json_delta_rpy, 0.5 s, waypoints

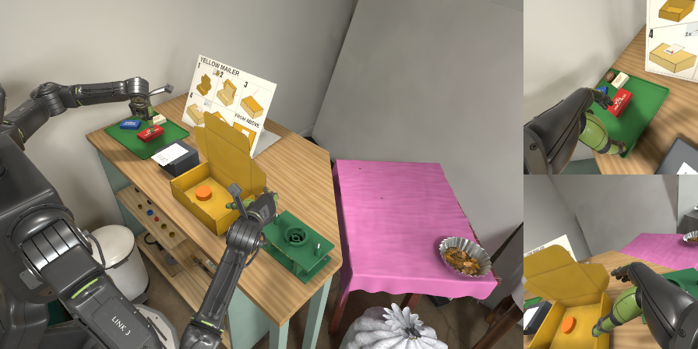R 492 -275 180, 24 83 -51, 96 -28 0, 96, tips 15 -12 123, 21 106 124, 4 106 125, -13 107 122, -28 104 102. L 547 325 128, 0 -1 -100, -38 -92 1, 74, tips 15 -2 125, 24 -91 126, 6 -91 125, -10 -40 66, -21 -39 60. Base. Camera 20 -778 883, 54 52 -67, 69 -72 0

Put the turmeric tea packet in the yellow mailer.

{"right": {"position": {"x": 0.1, "y": 0.1, "z": 0.1}}, "left": {"position": {"x": 36.9, "y": 95.5, "z": -33.3}, "rotation": {"roll": 0.6, "pitch": 0.0, "yaw": 25.9}, "grip": 0.77, "thumb": {"thumb_x": 0.1, "thumb_y": -0.1, "thumb_z": 0.0}, "index": {"index_x": 0.0, "index_y": -0.2, "index_z": 0.0}, "middle": {"middle_x": -0.1, "middle_y": 0.1, "middle_z": 0.0}, "ring": {"ring_x": -0.2, "ring_y": 0.0, "ring_z": 0.2}, "little": {"little_x": 0.3, "little_y": 0.0, "little_z": 0.1}}}
